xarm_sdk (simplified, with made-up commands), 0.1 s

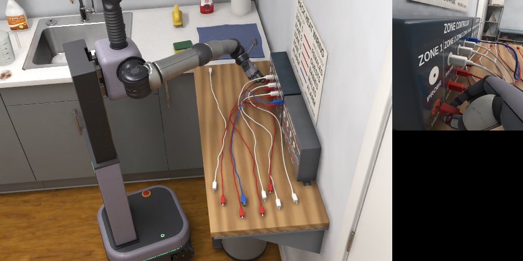R 640 -57 50, 65 -26 -72, -36 -93 0, 3, tips 12 29 104, 13 51 106, 6 38 53, -8 36 48. Base. Camera -174 -1566 1328, 23 70 -68, 93 -35 -5
arm.set_servo_cartesian([640.1, -56.6, 49.9, 179.7, -44.0, -21.2])
arm.set_gripper_position(33)
arm.move_thumb(11.8, 28.6, 104.1)
arm.move_index(13.0, 50.7, 105.6)
arm.move_middle(5.6, 37.9, 53.4)
arm.move_ring(-8.3, 35.8, 47.6)
base.move(0.0, 0.0, 0.0)

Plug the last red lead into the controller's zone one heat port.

arm.set_servo_cartesian([645.0, -57.5, 48.6, 179.7, -44.0, -21.1])
arm.set_gripper_position(0)
arm.move_thumb(13.4, 35.7, 102.2)
arm.move_index(15.0, 41.7, 102.6)
arm.move_middle(5.6, 37.5, 53.3)
arm.move_ring(-8.3, 35.7, 47.7)
